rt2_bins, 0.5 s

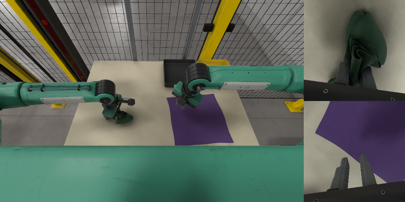R 421 -135 914, 6 8 -100, -61 -79 -10, 20. L 405 177 835, 0 1 -100, -97 25 0, 15. Base. Head 0 58. Camera 123 0 1439, 52 0 -85, 0 -100 0

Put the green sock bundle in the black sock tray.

0 137 110 128 128 130 110 197 135 120 148 127 126 130 238 128 128 128 128 128
